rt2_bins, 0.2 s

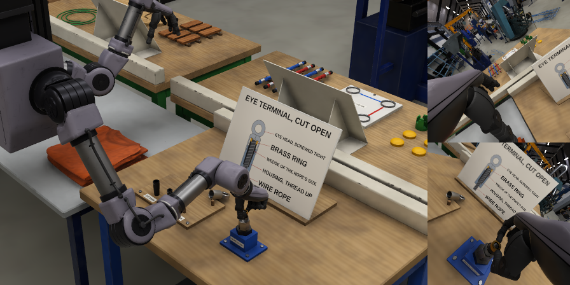R 471 -425 123, 0 0 -100, 98 17 0, 7, tips 15 29 108, 22 59 110, 5 44 65, -12 42 58, -28 39 52. L 622 128 487, 0 0 -100, -100 0 0, 96, tips 15 12 123, 26 -105 124, 5 -106 125, -16 -106 122, -40 -102 103. Base. Camera -722 -1545 1338, 59 63 -51, 73 -69 0

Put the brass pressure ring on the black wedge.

0 128 128 127 128 128 128 255 128 128 128 128 128 128 128 128 129 128 127 129 128 127 129 128 128 128 128 128 128 0 128 128 128 128 128 128 128 128 128 128 128 128 128 128 128 128 128 128
